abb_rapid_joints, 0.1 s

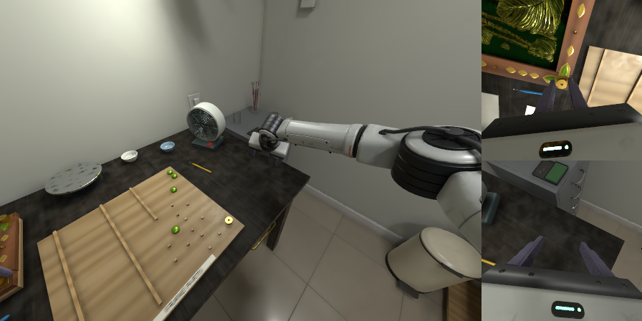R joints 92 3 -109 58 -107 58 79, 689 -21 86, 52 0 -85, -22 -97 -14, 96. L joints 89 123 -100 107 88 -79 -120, 173 612 62, 0 0 -100, 97 -24 0, 32. Torso joints 301. Base. Camera 154 11 528, 75 10 -65, 14 -99 0
T_ROB_R: MoveAbsJ [91.8,3.5,-108.7,57.8,-107.5,58.3,79.2], vmax, fine, tool0;
T_ROB_R: g_MoveTo 96.1;
T_ROB_L: MoveAbsJ [88.5,123.4,-99.5,106.9,87.8,-79.5,-120.3], vmax, fine, tool0;
T_ROB_L: g_MoveTo 32.2;
Set_torso [300.8];
Set_base [0.0,0.0,0.0];

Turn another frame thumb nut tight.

T_ROB_R: MoveAbsJ [92.0,3.5,-108.6,57.9,-107.4,58.4,79.1], vmax, fine, tool0;
T_ROB_L: MoveAbsJ [88.8,123.8,-99.3,107.2,87.8,-79.8,-94.9], vmax, fine, tool0;
Set_torso [299.1];
